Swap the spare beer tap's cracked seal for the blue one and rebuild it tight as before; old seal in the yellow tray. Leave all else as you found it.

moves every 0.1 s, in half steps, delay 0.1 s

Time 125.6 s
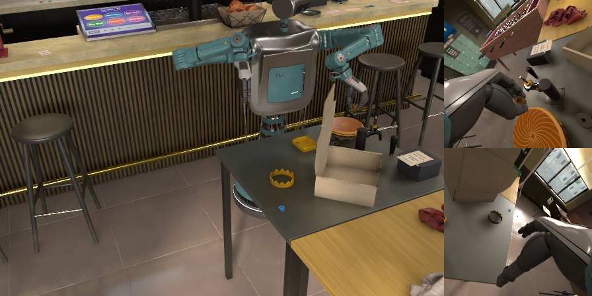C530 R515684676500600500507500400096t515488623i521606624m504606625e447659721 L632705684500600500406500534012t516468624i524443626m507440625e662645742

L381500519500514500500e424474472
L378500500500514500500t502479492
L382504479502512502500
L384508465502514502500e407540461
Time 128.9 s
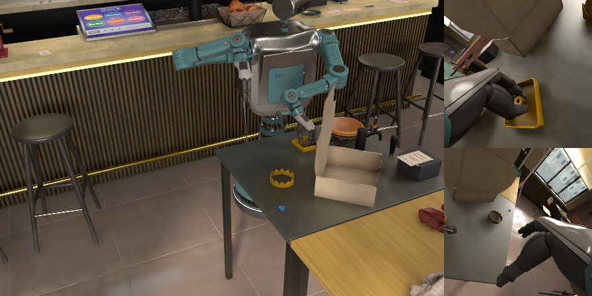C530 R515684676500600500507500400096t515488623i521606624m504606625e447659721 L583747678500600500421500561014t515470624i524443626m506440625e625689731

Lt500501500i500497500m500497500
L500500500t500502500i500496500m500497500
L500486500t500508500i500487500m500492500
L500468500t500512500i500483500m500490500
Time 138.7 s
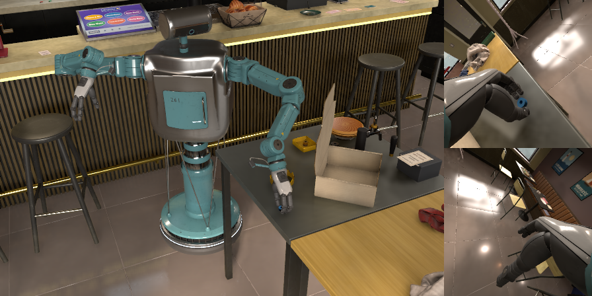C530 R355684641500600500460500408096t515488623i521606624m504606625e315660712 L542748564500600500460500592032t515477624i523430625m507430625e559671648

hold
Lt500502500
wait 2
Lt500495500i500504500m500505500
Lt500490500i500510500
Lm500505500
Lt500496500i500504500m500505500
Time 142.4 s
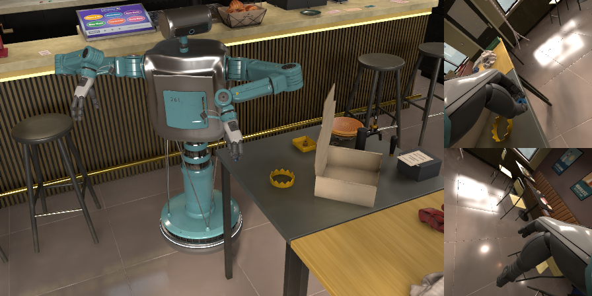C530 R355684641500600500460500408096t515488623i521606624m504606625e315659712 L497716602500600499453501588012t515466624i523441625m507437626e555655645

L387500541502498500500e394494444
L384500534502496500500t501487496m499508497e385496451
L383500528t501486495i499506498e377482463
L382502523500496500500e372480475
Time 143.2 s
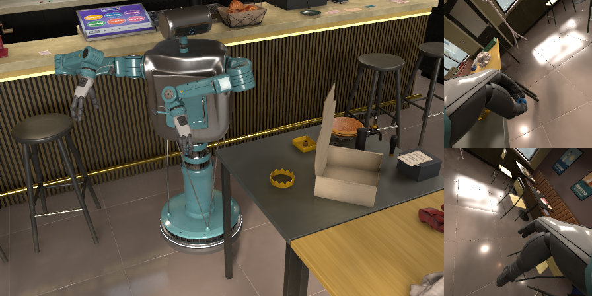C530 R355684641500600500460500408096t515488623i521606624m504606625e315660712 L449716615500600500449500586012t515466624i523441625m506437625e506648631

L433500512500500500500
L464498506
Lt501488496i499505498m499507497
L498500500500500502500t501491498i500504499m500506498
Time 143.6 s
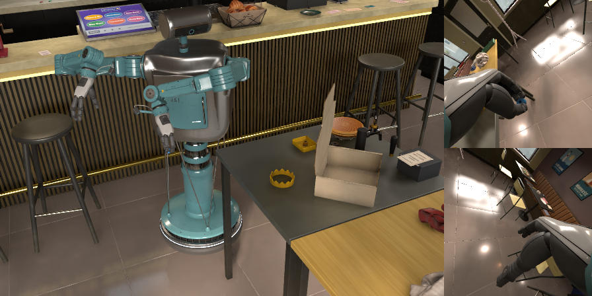C530 R355684641500600500460500408096t515488623i521606624m504606625e315660712 L434716618500600500448500585012t515466624i523441625m507437625e491650633

Lt501491497
Lt501490497
hold
B499502501
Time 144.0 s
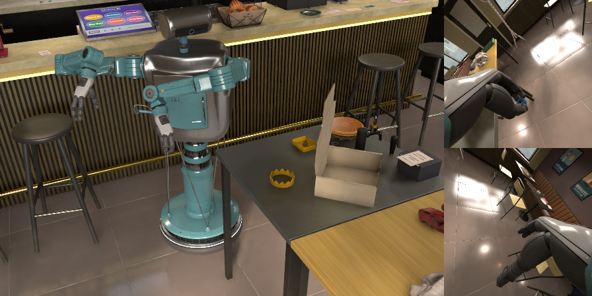C530 R355684641500600500460500408096t515488623i521606624m504606625e315660712 L434716618500600500448500585013t515467624i524441625m507437626e491650633

B496507504
B493514509
B489522513
B486530517
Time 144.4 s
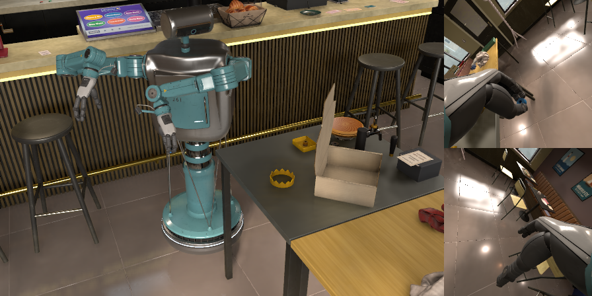C530 R359684641500600500462500408096t515488623i521606624m504606625e318660711 L438716619500600500447500585013t515467624i524441625m507437626e495650634

B482536521
B479542525
B476547528
B474551531
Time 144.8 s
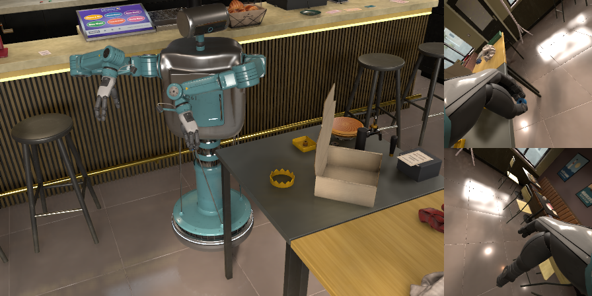C530 R385684640500600500468500405096t515488623i521606624m504606625e342660708 L465716624500600500441500581013t515467624i524441625m507437626e525650646

B471555534
B470558535
B469561536
B468562537
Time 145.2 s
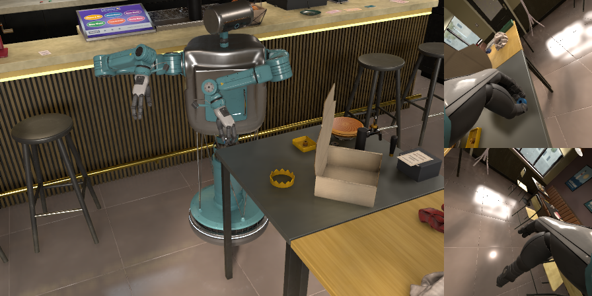C530 R422684644500600500478500402096t515488623i521606624m504606625e373660706 L503716636500600500433500574013t515467624i524441625m507437626e561650664

B467562538
B468561537
B469560536
B470558535
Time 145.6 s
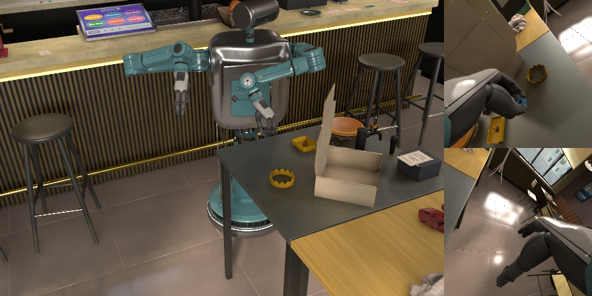C530 R456684650500600500488500401096t515488623i521606624m504606625e397660707 L538716651500600499426500567013t515467624i524441625m507437626e588650681

B471555533
B474551531
B477546528
B480540524
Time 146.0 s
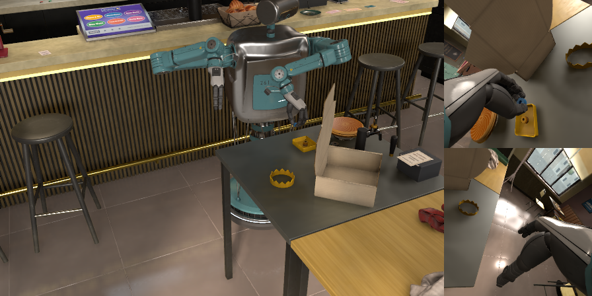C530 R494684662500600500500500400096t515488623i521606624m504606625e432660712 L575716672500600499419500558013t515467624i524441625m507437626e625650710

B483534520
B486528517
Lt502491498m499507497 B489521513
B493513508
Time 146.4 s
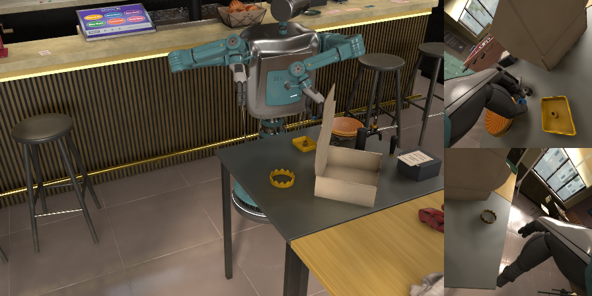C530 R512684669500600500505500400096t515488623i521606624m504606625e444660715 L592716683500600499416500554013t515467624i524441625m507437626e637650721

B497506503
hold
Lt500491497i499503499m500505498
hold
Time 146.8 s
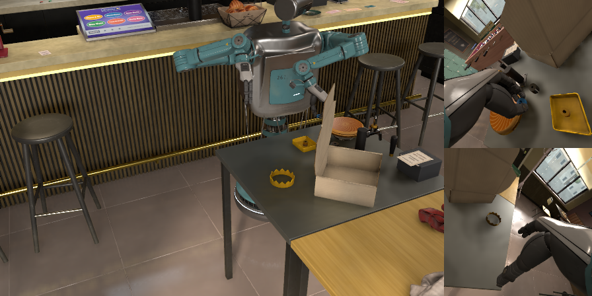C530 R516684671500600500507500400096t515488623i521606624m504606625e448660716 L597716686500600499415500552013t516467624i524441625m506438625e641650726

Lt500492497
Lt500491497
Lt500490497i499504499
hold
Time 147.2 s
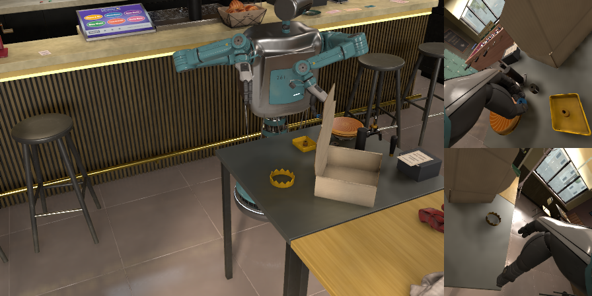C530 R516684671500600500507500400096t515488623i521606624m504606625e448660716 L597716686500600499415500552013t516467624i524441625m506438625e641650725

hold
L500484500500498500500
L506466501500496500500
L523446506500492500500
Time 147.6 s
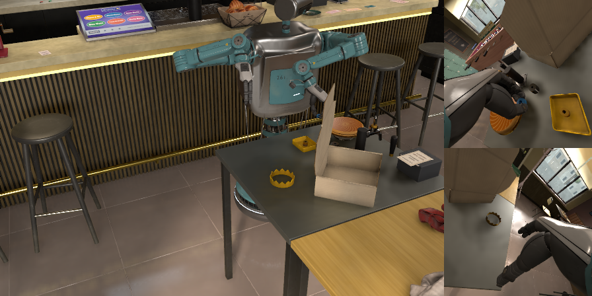C530 R516684671500600500507500400096t515488623i521606624m504606625e448660716 L597714686500600499414500552013t516467624i523441625m506438625e641648726

Re500500498 L546438514502490500500e532442526
L575448522502488500500e554440538
L597468526500486500500e575460544
L610488520500486500500t499489497i499505498m500506498e579470549
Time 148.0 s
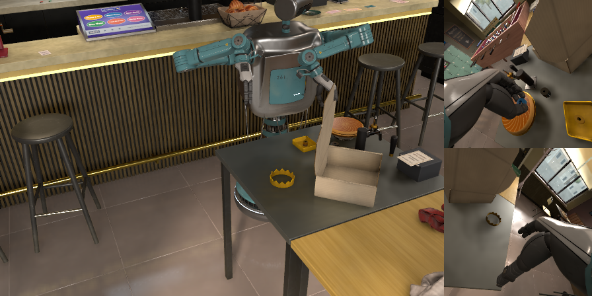C530 R516684671500600500507500400096t515488623i521606624m504606625e448660716 L606703689500600500411500546013t516467624i523441625m506438625e648639731

L612496508500486498500t500487496m500507497e572476550
L608500487502486498500t500485496i499506498e560494539
L604500462502486500500t501487496i499505498
L595500438500486500500t500490497i499503499m499506498
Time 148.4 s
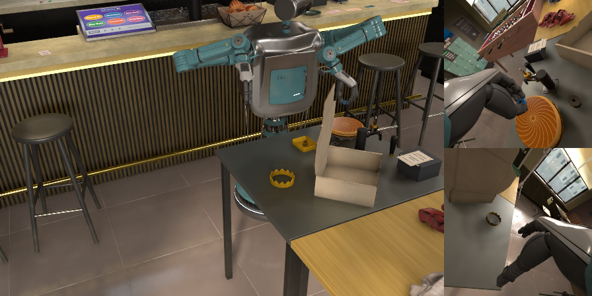C530 R516684671500600500507500400096t515488623i521606624m504606625e448660716 L629702691500600500407500537013t515467624i523442625m507438625e663636740

L581502423500488498500i499504499
L568502419500488498500t501488496m500507497
L558504425498488498500t501486496i499506498m500508497e483518481
L540510446e481514480
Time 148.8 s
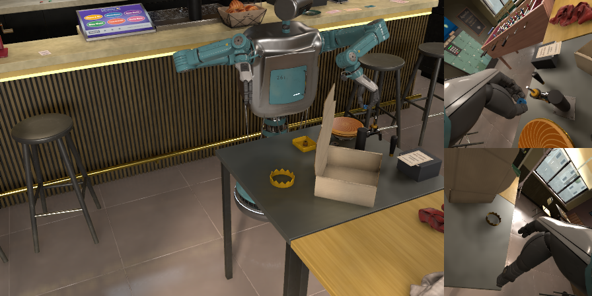C530 R516684671500600500506500400096t515488623i521606624m504606625e448660716 L646702676499600501404499528013t515467624i523441625m506437625e666640740

L522514469498498500500
Lt501487496
L501502496t500492498i500503499m500505498
Lt500493498
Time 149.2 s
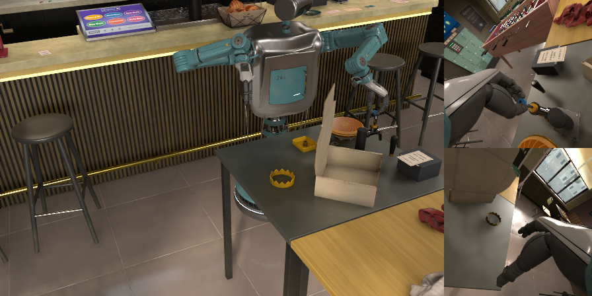C530 R516684671500600500507500400096t515488623i521606624m504606625e448660716 L652704668500600501403499524013t515467624i523441625m506437625e664643737

Li500502499
Lt500493498
Lm500504498
Lm500505498
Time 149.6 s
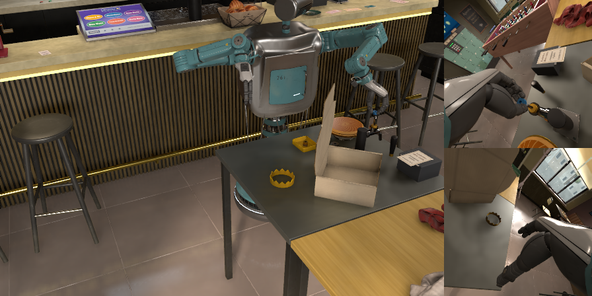C530 R516684671500600500507500400096t515488623i521606624m504606625e448660716 L652704668500600500403500525013t515467624i524441625m507437625e664643737

Lt500492498
Lt501490497i499504499m499506498
hold
hold
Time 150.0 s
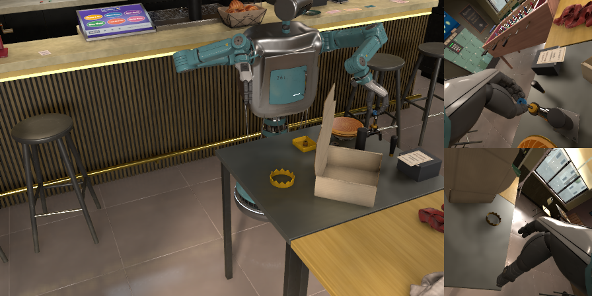C530 R516684671500600500507500400096t515488623i521606624m504606625e448660716 L652704668500600500403500525013t515467624i524441625m507437625e664643737

L496492513
L490486531
L485488558
L484494566
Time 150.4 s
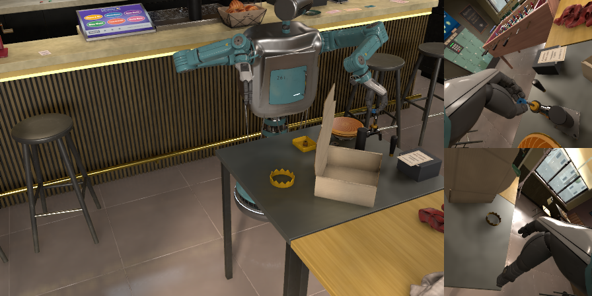C530 R516684671500600500507500400096t515488623i521606624m504606625e448660716 L651703671500600500403500525013t515467624i523441625m506437625e665641739

L506500511
L526506446t501489496i499505498m500507497e478510478
L526518436502498500500t500490497i499504498
L515524464t501489497i499505499
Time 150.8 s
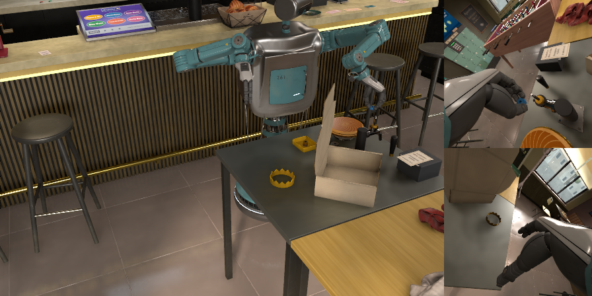C530 R516684671500600500506500400096t515488623i521606624m504606625e448660716 L652703674500600500403500525013t515467624i523441625m506437625e667641740

L506518489t501486496i499506499m500508497
Lt500490497i499504499m500506498
hold
L500502500t500492498
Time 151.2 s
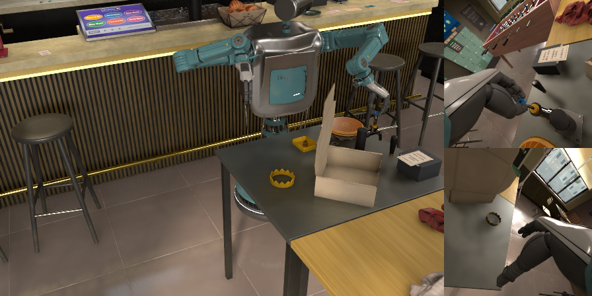C530 R516684671500600500507500400096t515488623i521606624m504606625e448660716 L654706669500600500403500524013t515467624i523441625m506437625e665643738

Li500503499m500506498
hold
Lm500505498
hold
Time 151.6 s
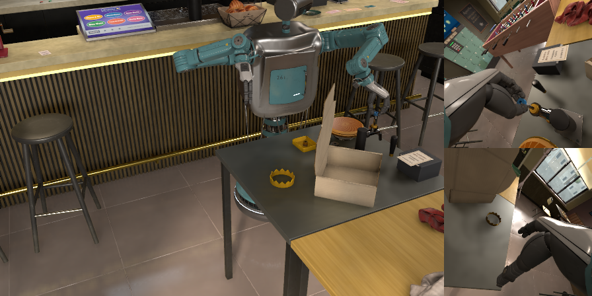C530 R516684671500600500507500400096t515488623i521606624m504606625e448660716 L654706669500600500403500524013t515467624i524441625m507437625e665643738

Lt501492498i499502499
L500502500t501493498
L498506498500500498500
L498510498
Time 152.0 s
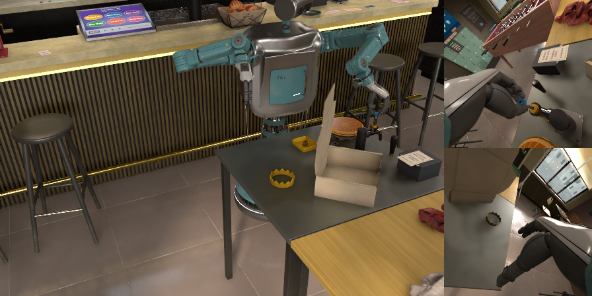C530 R516684671500600500507500400096t515488623i521606624m504606625e448660716 L654706669500600500403500524014t515468624i523441625m507437625e665644738

L500510500t500491497i500503499
L500506500t501490497m500506498
Lt501489497i499504499
L500502500
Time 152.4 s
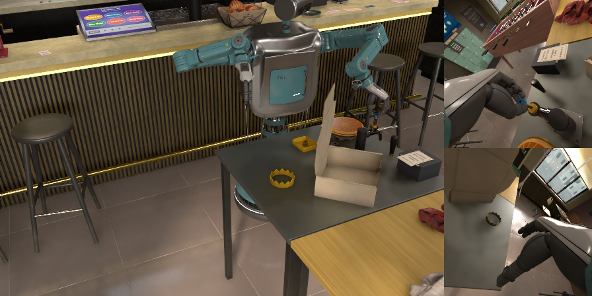C530 R516684671500600500507500400096t515488623i521606624m504606625e448660716 L654708669501600500403501524013t515467624i524441625m507437625e664644737

Lm499506497
hold
hold
L500504500
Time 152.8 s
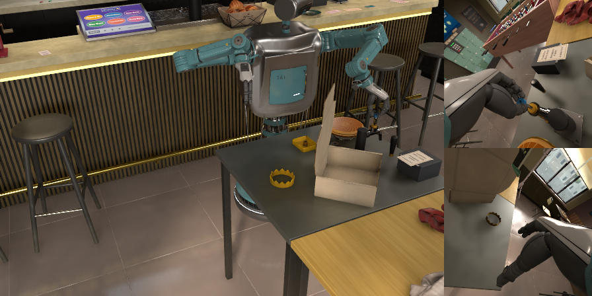C530 R516684671500600500507500400096t515488623i521606624m504606625e448660716 L654708669501600500403500524013t515467624i523441625m506438625e664644737

L500508500
L500512500
L500512500t500487496i499505498m500507498
Lt500486496i499506498
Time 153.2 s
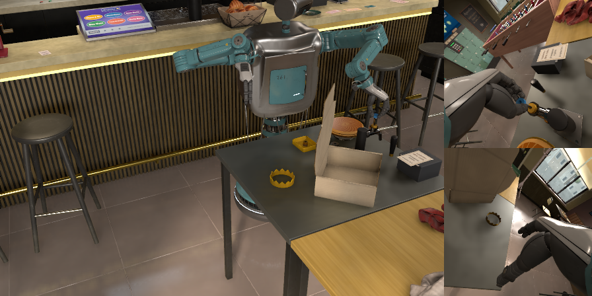C530 R516684671500600500507500400096t515488623i521606624m504606625e448660716 L654709669501600500403501524013t515467624i523441625m506438625e664645737

Lt501485495m500508497
Lt501485495
hold
hold
L500508500t502477491i499510496m499512495
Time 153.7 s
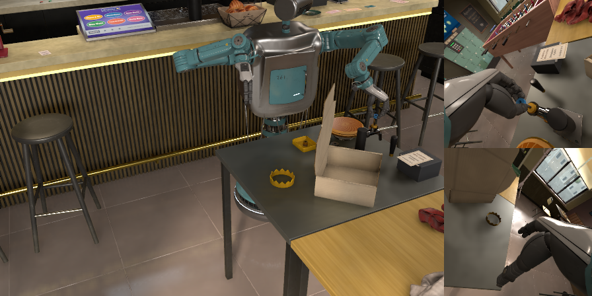C530 R516684671500600500507500400096t515488623i521606624m504606625e448660716 L654709669501600500403501524012t515466624i523441625m507438625e664645737

L500512500t503470486i498514494m499516493
L500514500t503469486
L502516500m499518492
L502518500
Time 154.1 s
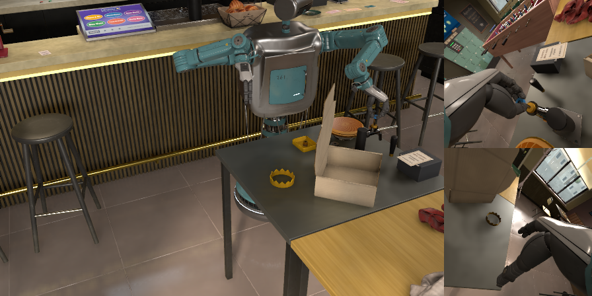C530 R516684671500600500507500400096t515488623i521606624m504606625e448660716 L654710669501600500403501524009t515465623i524444624m506437625e664646737

L502518500500500500500
L502518500
L502518502
L502518500
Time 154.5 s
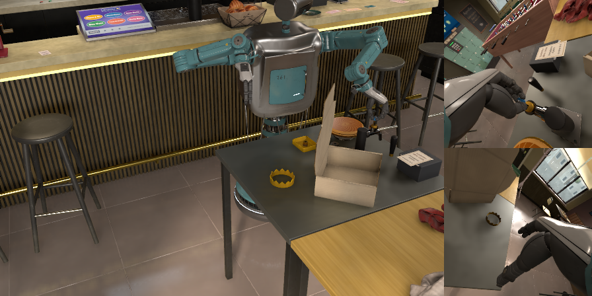C530 R516684671500600500507500400096t515488623i521606624m504606625e448660716 L654713669501600500403501524008t515464623i523445623m505437625e665647736

L502516500
L502516500
L502518500
L502518500
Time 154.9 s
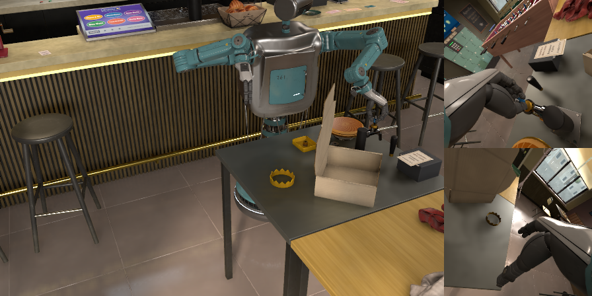C530 R516684671500600500507500400096t515488623i521606624m504606625e448660716 L654715669501600500403501524008t516464623i523445623m505437625e665648736

L502518500
L504518501
L504516501
L502516502t501471486i498510496m500519490
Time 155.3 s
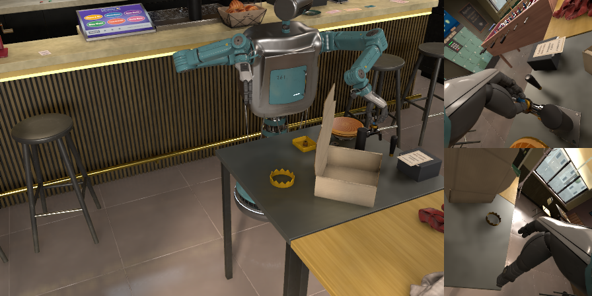C530 R516684671500600500507500400096t515488623i521606624m504606625e448660716 L654717669501600500403501524008t516464623i523445623m505437625e665650736

L502518502
L502518500
L502520500
L502520500m499517492
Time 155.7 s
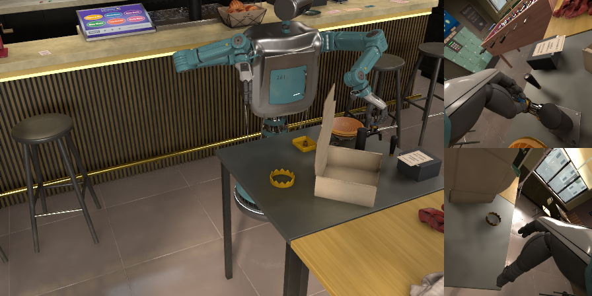C530 R516684671500600500507500400096t515488623i521606624m504606625e448660716 L654719669501600500403501524008t516465623i524446623m506438624e665651736

hold
L502520502i498508497m500517493
hold
Lt504470485i498509496m501516494
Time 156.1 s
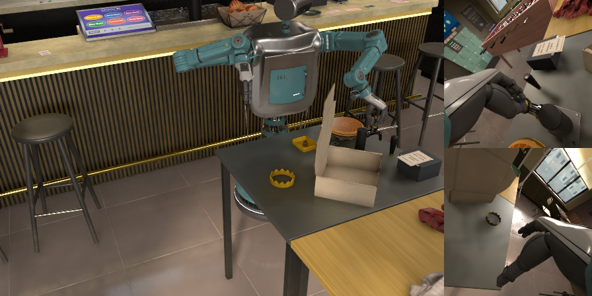C530 R516684671500600500507500400096t515488623i521606624m504606625e448660716 L654719668501600499403501524008t515465623i523447623m505438623e665651735

L502518500t503476490i498507497m500512496
L502510500t500492498i499502499m499505499
L502502500502502502500t499500500i500499500m499500500
L502500502t499501500i500499500m499499500e500490502
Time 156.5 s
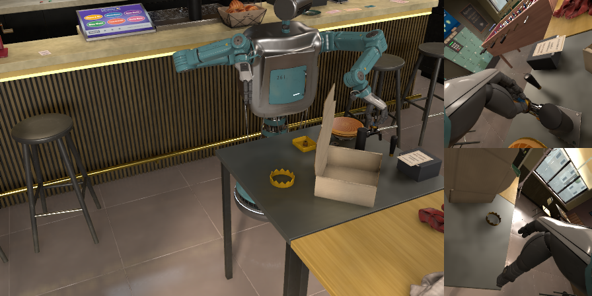C530 R516684671500600500507500400096t515488623i521606624m504606625e448660716 L654719669501600500403501524008t516465624i524447623m506438624e665651735

L502500502500498500500t499501499i500498500m500498500e496492499
L502500502500498500500t500501500i500497500m500498500
Lt499506500i500492501m500494500
Lt499513500i500483501m501488500
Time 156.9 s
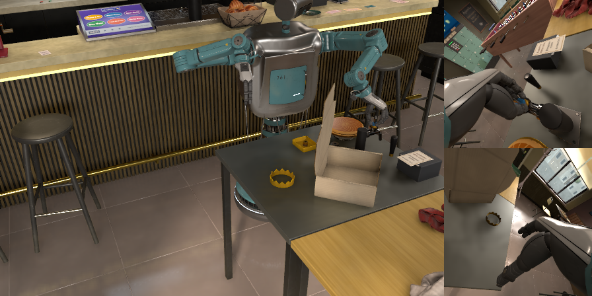C530 R516684671500600500506500400096t515488623i521606624m504606625e448660716 L654719669501600500403501524013t516468624i524444623m505435624e664650735

L500498500t499513500i501481501m501490501
L498484500t500507500i500489501m501495501
L498464500i500497501m500501501
L490444508500502500500
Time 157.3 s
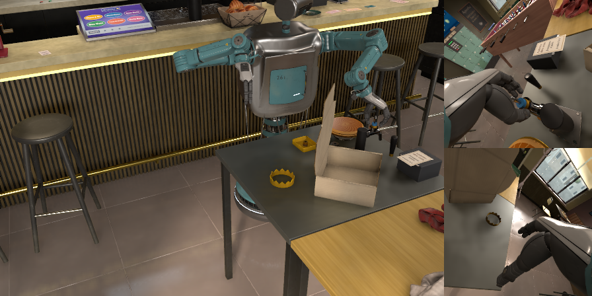C530 R516684671500600500507500400096t515488623i521606624m504606625e448660716 L654718669500600500403500524040t515480624i525426625m506425625e665649736

L474436520500506500500m500502500
L444452539500510500500
L418480558500512500500e492466509
L405496566500514500500
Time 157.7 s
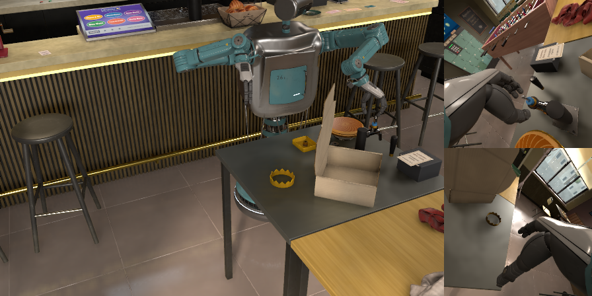C530 R516684671500600500507500400096t515488623i521606624m504606625e448660716 L648706673500600500404501528039t515480624i524427625m506427625e665643738

L401500565502514500500
L395502554502512500500
L388502537502512500500
L383502516502514500500e423496464
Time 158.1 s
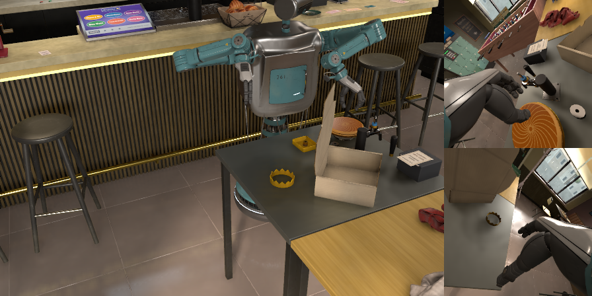C530 R516684671500600500506500400096t515488623i521606624m504606625e448660716 L628706686501600499407501537039t515480624i524427625m506427625e660639737

L383502497502514500500e413498464
L384502479500512502500e409508465
L386508469500512502500e409530463
L395530465500516500500e421564463
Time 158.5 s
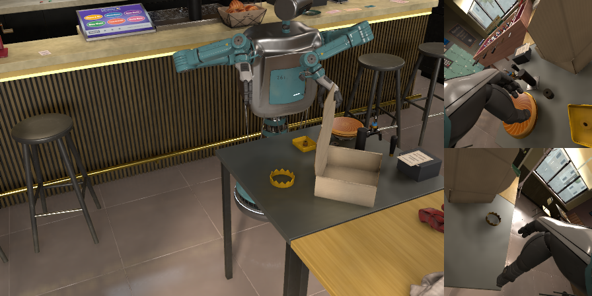C530 R516684671500600500507500400096t515488623i521606624m504606625e448660716 L603706686501600500411501545039t515480624i524427625m506427625e643639730

L409554465500516500500e433592466
L438582475500516502500e460606474
L466602486498514502500e484614485
L489610496498512500500e501616494
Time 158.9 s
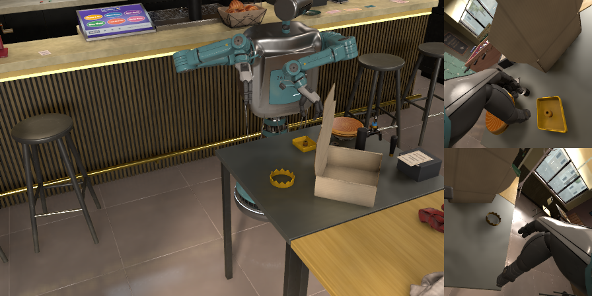C530 R516684671500600500507500400096t515488623i521606624m504606625e448660716 L584716680501600501416500555039t515480624i524427625m506427625e628655723

L498604498498510500500e508612503
L500578498500508500500e509586508
L502552500e506558509
L502526500e505532507
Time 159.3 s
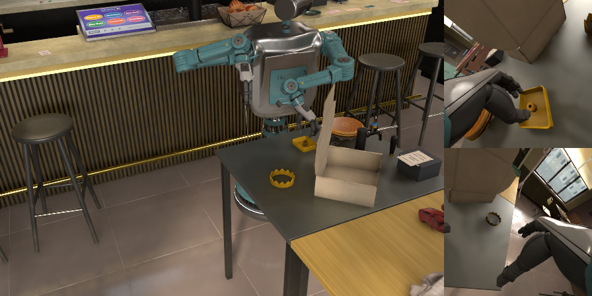C530 R516684671500600500507500400096t515488623i521606624m504606625e448660716 L582737679501600500421500561039t515480624i524427625m506427625e628677723

Le504510503
hold
L500500500500502500500
hold
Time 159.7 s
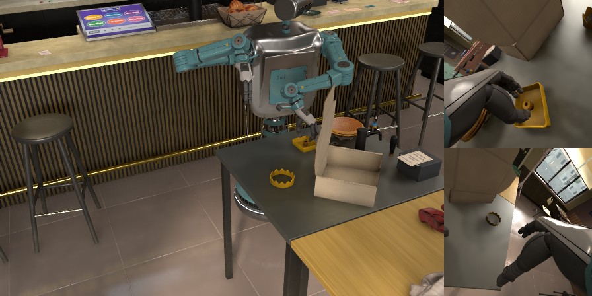C530 R516684671500600500506500400096t515488623i521606624m504606625e448660716 L583740679501600500421500561039t515480624i524427625m506427625e629681723

hold
L500510500t500498500i500503500m500502500
L502522500498500502500t500497500i499502500e503520505
L502526500t501486498i499507499m500506498e503528507
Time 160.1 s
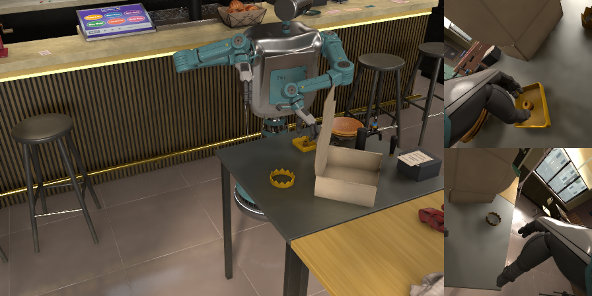C530 R516684671500600500507500400096t515488623i521606624m504606625e448660716 L583741679501600500422500562038t515480624i524427625m506427625e629682723

L500524502t500501500i500501500m500501500e499530508
L500514500t501489498i500506499m500506499
L500506500t500505501i500498500m500498501
Lt500503501
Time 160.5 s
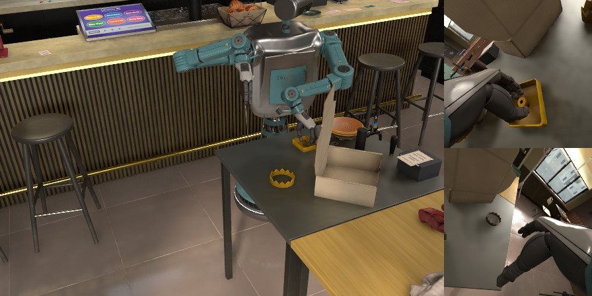C530 R516684671500600500507500400096t515488623i521606624m504606625e448660716 L583745679500600499421500562027t515474623i524432625m506431624e629687725

hold
hold
hold
Lt500495500i500504500m500505500
Li500509500m500510500
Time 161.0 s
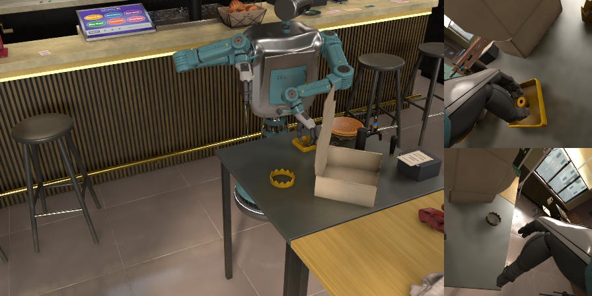C530 R516684671500600500507500400096t515488623i521606624m504606625e448660716 L583745679500600499422500562032t515476624i523430625m506429625e629687725

Lm500505500
Lt500496500i500503500m500505500
Lt500497500i500502500
Lt500497500
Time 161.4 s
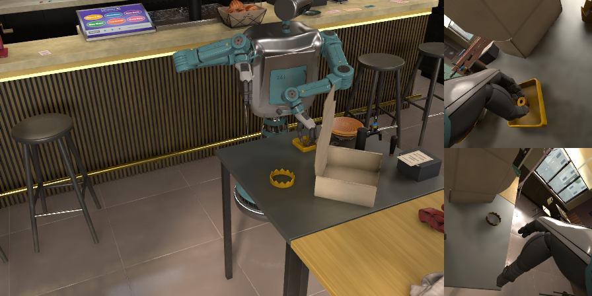C530 R516684671500600500507500400096t515488623i521606624m504606625e448660716 L583745679500600499422500562019t515471624i523438625m506437625e629687725

Lt500499499i501500500
Lt500495499i500501500m500502499
Lt500492498i499503499m500504498
Lt500492498
